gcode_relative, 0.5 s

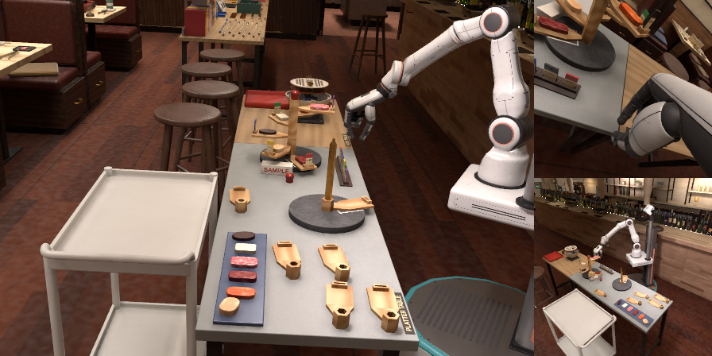R 616 -59 64, 0 -1 -100, 96 28 -1, 5, tips 21 47 176, 22 85 178, 9 62 106, -14 57 94, -30 55 85. Base. Camera -160 2025 789, 45 -80 -39, -86 -51 5

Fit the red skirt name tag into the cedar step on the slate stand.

G91 G1 X0.7 Y88.6 Z-2.1 A-0.2 B0.2 C9.9 S4.5
